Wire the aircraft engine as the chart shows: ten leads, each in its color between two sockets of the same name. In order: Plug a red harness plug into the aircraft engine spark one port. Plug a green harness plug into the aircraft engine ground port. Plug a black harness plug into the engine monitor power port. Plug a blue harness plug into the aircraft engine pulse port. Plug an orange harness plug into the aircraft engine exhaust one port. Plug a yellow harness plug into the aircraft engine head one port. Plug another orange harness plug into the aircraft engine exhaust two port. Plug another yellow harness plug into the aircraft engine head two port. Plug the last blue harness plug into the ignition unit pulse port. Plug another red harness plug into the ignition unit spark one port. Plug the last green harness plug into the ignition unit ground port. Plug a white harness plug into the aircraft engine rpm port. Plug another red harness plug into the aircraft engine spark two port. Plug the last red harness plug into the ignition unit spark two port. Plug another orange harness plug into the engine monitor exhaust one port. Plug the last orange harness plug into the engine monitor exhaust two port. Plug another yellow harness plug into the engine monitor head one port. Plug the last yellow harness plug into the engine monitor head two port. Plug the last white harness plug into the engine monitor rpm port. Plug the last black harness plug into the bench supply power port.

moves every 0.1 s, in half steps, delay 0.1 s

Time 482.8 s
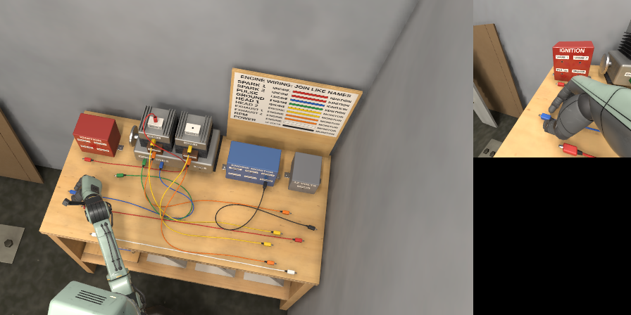C563 R370925422439579508519504598008t519537648i521575650m508552590r486549579e435901310

R490526509500508500500
R497522501
hold
R501506498
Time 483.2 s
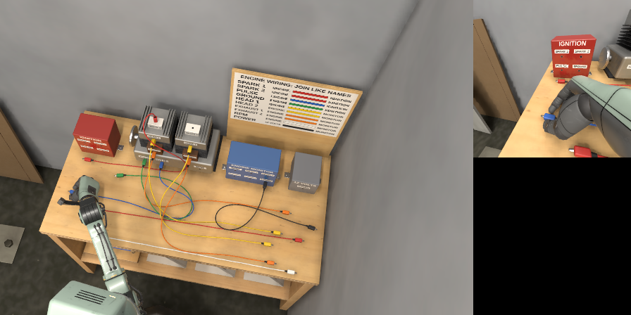C563 R368929424439579512524504597008t519537648i521575650m508552590r486549579e434901310

Ri499501500
hold
Rt500501500i500499500
Rt500504500i500496500
hold
Rt500504500i500495500
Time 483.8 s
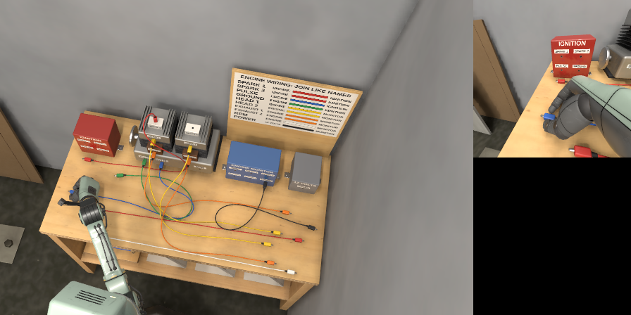C563 R368929424439579512524504597005t519539649i521574650m508553590r486549579e435901310

R501504498t500504500i501495500
Rt500504500i501494500
Rt500506498i501492497m500500499
Rt502519493i503480492m500500497r500500497
